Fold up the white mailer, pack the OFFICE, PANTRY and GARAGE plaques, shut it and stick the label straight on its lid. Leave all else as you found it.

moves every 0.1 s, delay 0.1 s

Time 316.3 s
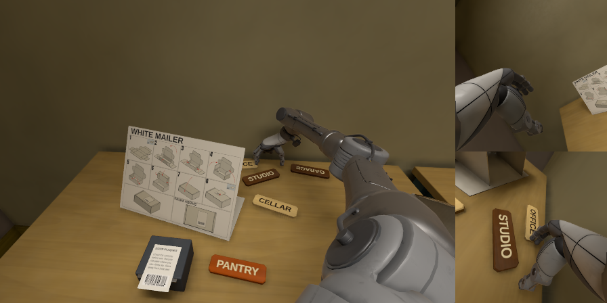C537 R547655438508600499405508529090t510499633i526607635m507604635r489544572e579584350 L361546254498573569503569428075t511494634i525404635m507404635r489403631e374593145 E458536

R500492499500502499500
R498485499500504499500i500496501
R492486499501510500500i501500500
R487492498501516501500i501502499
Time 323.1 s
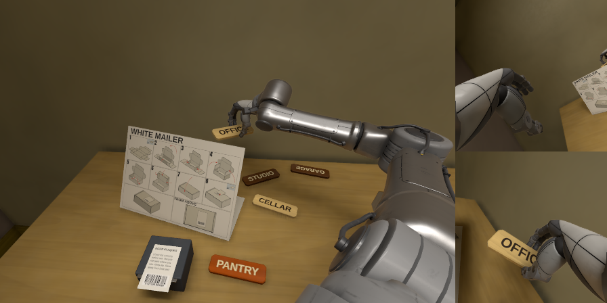C537 R508602424478597515455477586046t513519634i526581635m507582635r489546560e600571340 L361546254498573569503569427075t511494634i525404635m507404635r489403631e373593145 E458536

R477455483507486507500t501523495
R478457479506485507500t501523495
R480458475506484507500t501523495
R483460470507485507500t501523495
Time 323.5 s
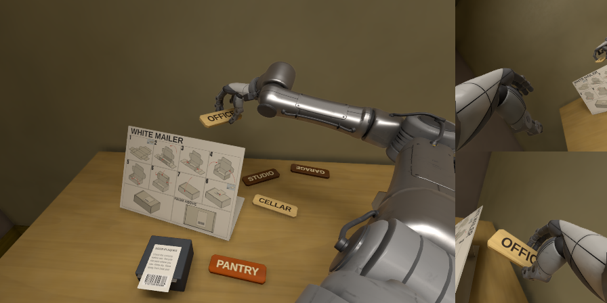C537 R498584417466592518440464572046t513519634i526581635m507582636r489546560e602564340 L361546254498573569503569427075t511494634i525404635m507404635r489403631e374593145 E458536

R486463465507485508500t501523495
R489467461507485508500t501523495
R492470458507485507500t501523495
R493472456506485506500t500523495m500489497
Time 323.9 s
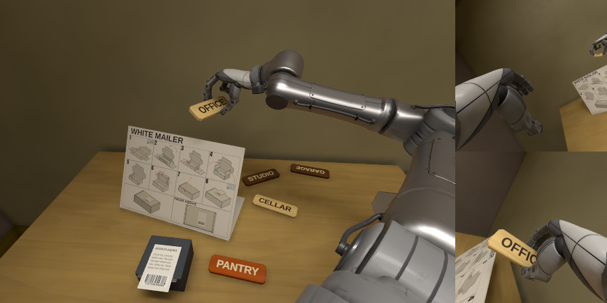C537 R491569402453586519431450553046t513519634i526581635m507582636r489546560e607558336 L361546254498573569503569428075t511494634i525404635m507404635r489403631e374593146 E458536

R493472455506485506500t500523495
R493472456506485507500t500523495
R494472456506485507500t500523495
R494472456506485507500t500523495
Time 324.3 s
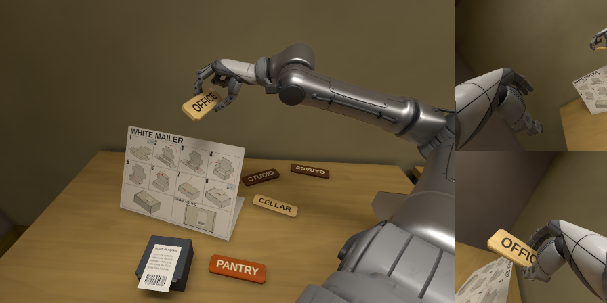C537 R487557383441579516427440532046t513519634i526581635m507582635r489546560e611557332 L361546255498573569503569428075t511494634i525404635m507404635r489403631e373593146 E458536

R494473457506486506500t500523495
R495478464505488505500t500523495
R496484474503491504500t500523495
R498492486t500523495
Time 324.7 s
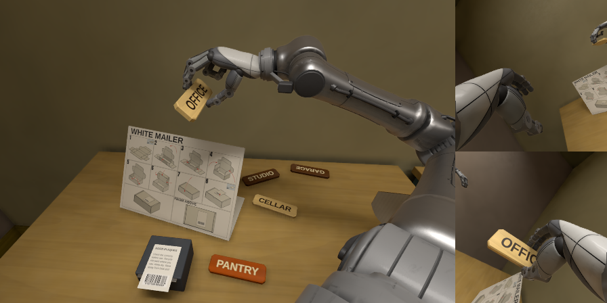C537 R484547367433573511428432513046t513519634i526581635m507582635r489546560e612562331 L360546255498573569503569428075t511494634i525404635m507404635r489403631e373593146 E458536

R500496495500498501500t500523495
Rt500523495
Rt500523495i499488498
Rt500523495
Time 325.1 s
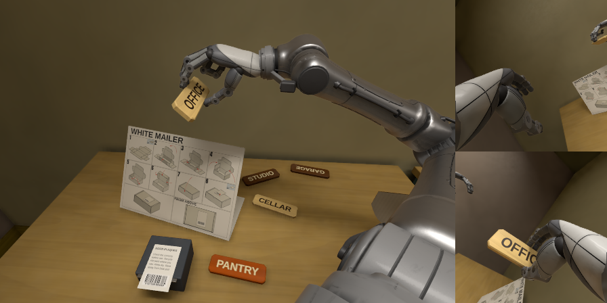C537 R484546365432572509428431510046t513519634i526581635m507582635r489546560e611563331 L360546255498573569503569428075t511494634i525404635m507404635r489403631e373593146 E458536

Rt500523495 B500500496
Rt500523495 B500499489
Rt500523495 B500498481
Rt500523495 B499497474
Rt500523495 B499496467
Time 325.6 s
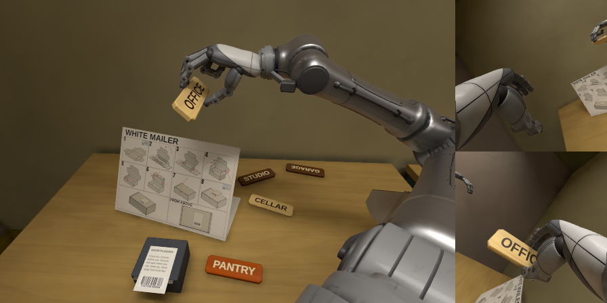C537 R484546365432572509428431510046t513519634i526581635m507582635r489546560e612563331 L361546255498572569503569428075t511494634i525404635m507404635r489403631e374593146 E458536

Rt500523495 B499496459
Rt500523495 B499495452
Rt500523495 B498494446
Rt500523495 B498494440
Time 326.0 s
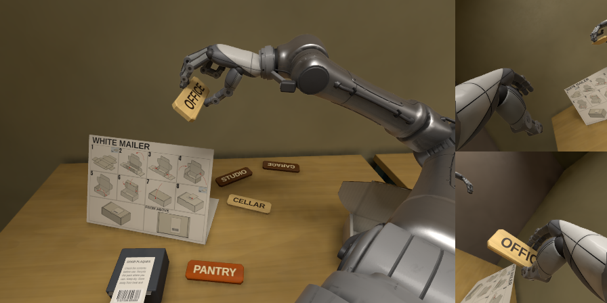C537 R484546365432572509428431510046t513519634i526581635m507582635r489546560e612563331 L361546255498573569503569428075t511494634i525404635m507404635r489403631e374593146 E458536

Rt500523495 B498494435
R502499499t500523495 B498493430
Rt500523495 B498492426
Rt500523495 B498492422
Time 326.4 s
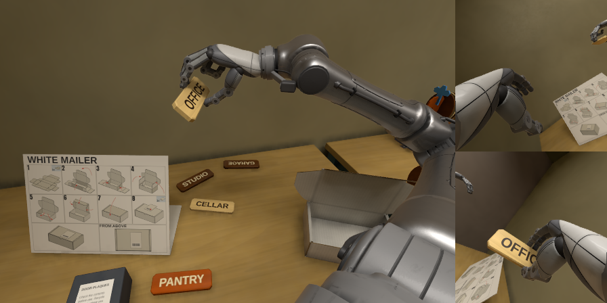C537 R484546365432572509428431510046t513519634i526581635m507582635r489546560e612563331 L361546254498573569503569428075t511494634i525404635m507404635r489403631e374593146 E458536

Rt500523495 B498492419
Rt500523495 B498492416
Rt500523495 B497491415
Rt500523495 B497491415
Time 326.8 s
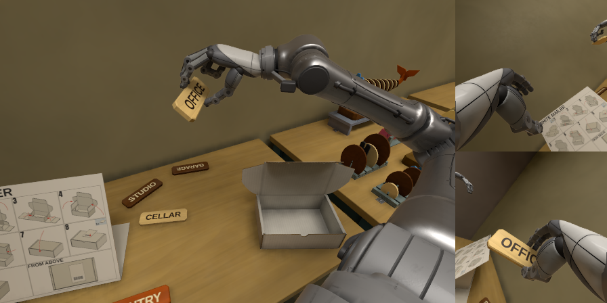C537 R484546365432572509428431510046t513519634i526581635m507582635r489546560e611563331 L361546254498573569503569427075t511494634i525404635m507404635r489403631e374593145 E458536

Rt500523495 B497491415
Rt500523495 B498492416
Rt500523495 B498492417
Rt500523495 B498492420
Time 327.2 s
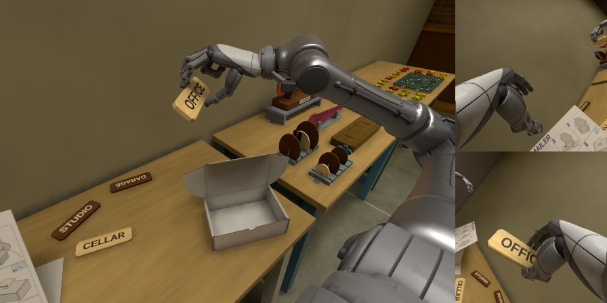C537 R484546365432572509428431510046t513519634i526581635m507582635r489546560e611563331 L361546254498573569502569427075t511494634i525404635m507404635r489403631e373593145 E458536

Rt500523495 B498492423
Rt500523495 B498492426
Rt500523495 B498493430
Rt500523495 B498493436
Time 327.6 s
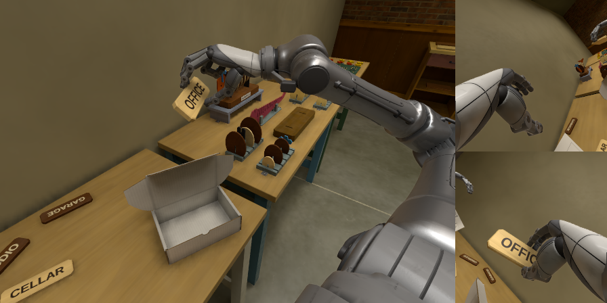C537 R484546365432572509428431510046t513519634i526581635m507582635r489546560e611563331 L361546254498573569503569427075t511494634i525404635m507404635r489403631e373593145 E458536

Rt500523495 B498494441
Rt500523495 B498495446
Rt500523495 B499495453
Rt500523495 B499496460
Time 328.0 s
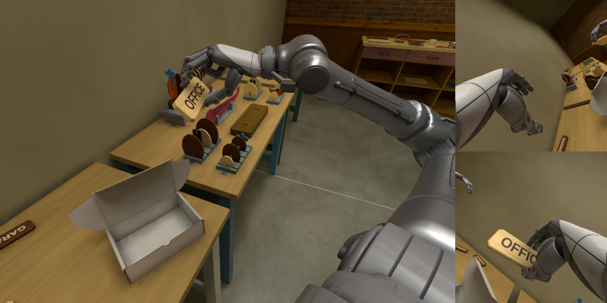C537 R484546365432572509428431510046t513519634i526581635m507582635r489546560e611563331 L361546254498573569502569427075t511494634i525404635m507404635r489403631e373593145 E458536

Rt500523495 B499497468
Rt500523495 B499497475
Rt500523495 B500498482
Rt500523495 B500499490
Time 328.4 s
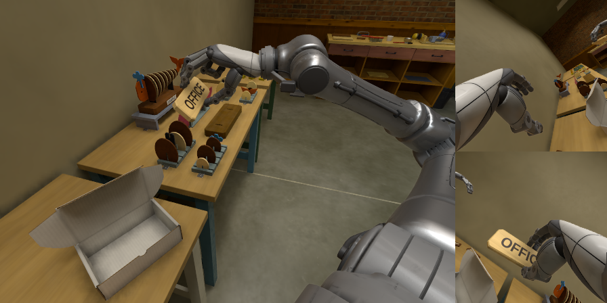C537 R484546365432572509428431510046t513519634i526581635m507582635r489546560e611563331 L360546255498573569503569427075t511494634i525404635m507404635r489403631e373593146 E458536

Rt500523495
Rt500523495
Rt500523495
Rt500523495
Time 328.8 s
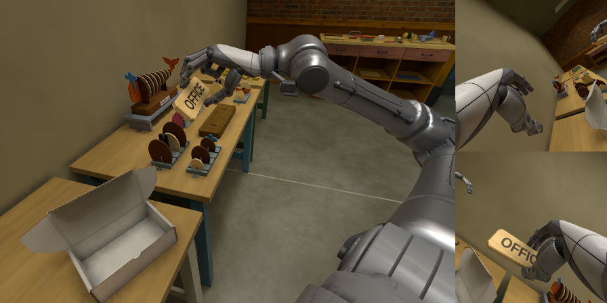C537 R484546365432572509428431510046t513519634i526581635m507582635r489546560e611563331 L360546255498573569503569427075t511494634i525404635m507404635r489403631e373593146 E458536

Rt500523495
Rt500523495
Rt500523495
Rt500523495
Rt500523495
Rt500523495
Rt500523495 E506502
Rt500523495 E527506
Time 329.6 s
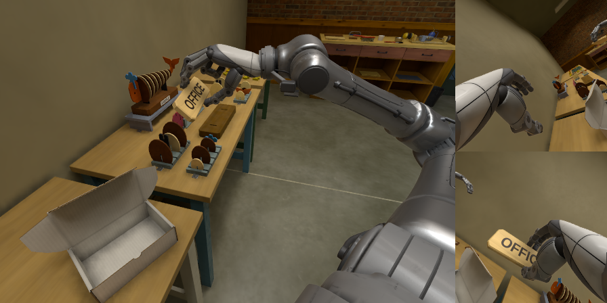C537 R484546365432572509428431510046t513519634i526581635m507582635r489546560e611563331 L361546255498573569502569428075t511494634i525404635m507404635r489403631e373593146 E458536

Rt500523495 E560512
Rt500523495 E594519
Rt500523495 E620524
Rt500523495 E632526
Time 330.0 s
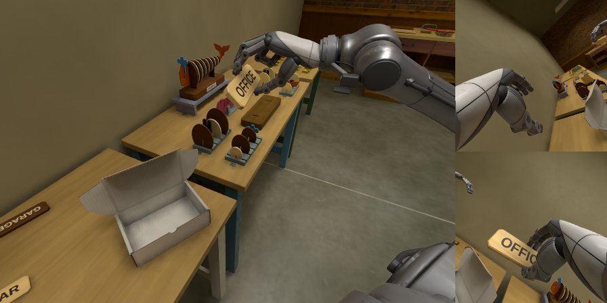C540 R521544365436572527433431529046t513519634i526581635m507582635r489546560e636562299 L374544290516573567484569429075t511494634i525404635m507404635r489403631e358591182 E473539

Rt500523495 E627525
Rt500523495 E607521
Rt500523495 E573515
Rt500523495
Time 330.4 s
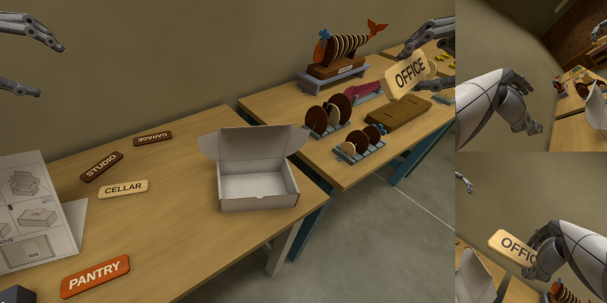C546 R589541337458572555456431558046t513519634i526581635m507582635r489546560e656559223 L424541345547573550451569447075t511494634i525404635m507404635r489403631e356589259 E503545

Rt500523495
Rt500523495
Rt500523495
Rt500523495
Rt500523495
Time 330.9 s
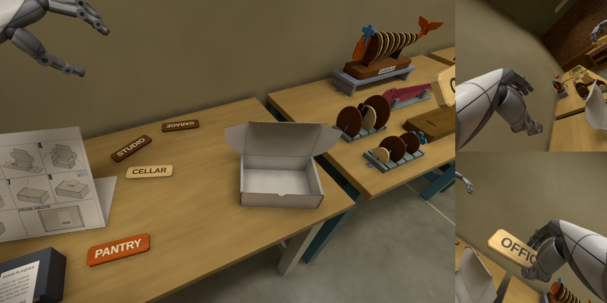C547 R599541329463572558462431562046t513519634i526581635m507582635r489546560e655559209 L435541352552573546446569451075t511494634i525404635m507404635r489403631e360588272 E508546

Rt500523495
R499505499499501500500t500523495
R498515499498502499500t500523495
R496528500496504499500t500523495
R494540501494506499500t500523495
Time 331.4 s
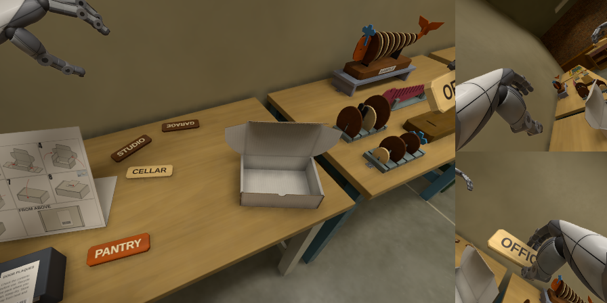C547 R599545329465574558463433564046t513519634i526581635m507582635r489546560e655559208 L435541352552573546446569451075t511494634i525404635m507404635r489403631e360588272 E508546

R494546502493507498500t500523495
R494548502493507498500t500523495
R494548502493507498500t500523495
R494548503493507498500t500523495
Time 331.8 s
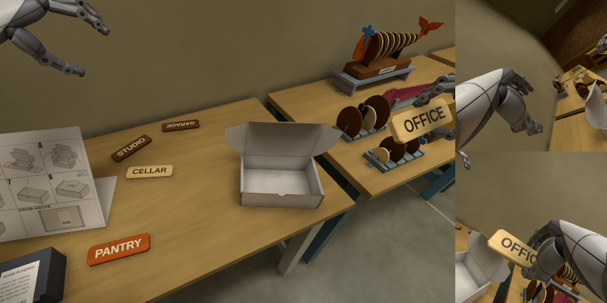C547 R597566330472580553468441574046t513519634i526581635m507582635r489546560e654563208 L435541352552573546446569451075t511494634i525404635m507404635r489403631e360588272 E508546

R494547503493507498500t500523495e492543512
R494547502494507498500t500523495
R490547504493507498500t500523495
R485545506492507497500t500523495
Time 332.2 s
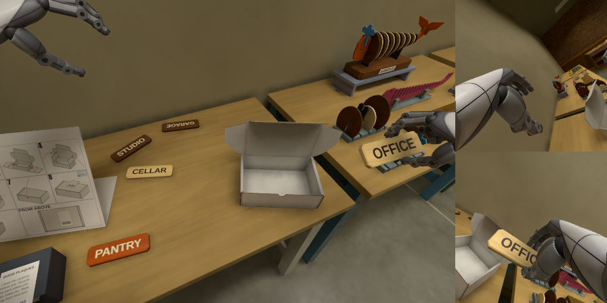C547 R594587331480586547475449583046t513519634i526581635m507582635r489546560e651581212 L435541352551573546446569451075t511494634i525404635m507404635r489403631e360588272 E508546

R479542509492507497500t500523495
R473538512492508498500t500523495
R467532514492508498500t500523495
R462525516493507498500t500523495
